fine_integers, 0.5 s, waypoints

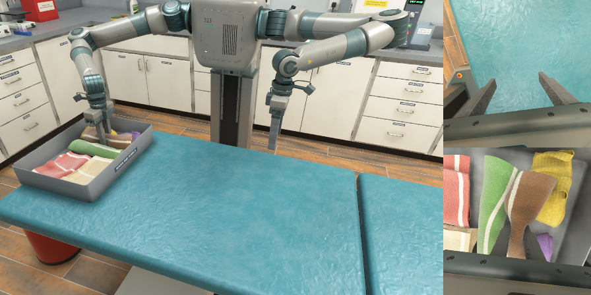R 513 -382 36, 1 0 -100, -100 -1 -1, 27. L 489 325 197, 3 0 -100, 100 0 3, 100. Base. Camera 1352 409 724, -79 -25 -56, -32 95 3
51314,-38220,3622,-22223,22082,-179,2699,48918,32474,19748,21986,22091,355,10010,0,0,0

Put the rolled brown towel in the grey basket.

50884,-38160,3575,-22226,22079,-176,6088,48910,32465,19758,21980,22087,343,10010,0,-15,-1
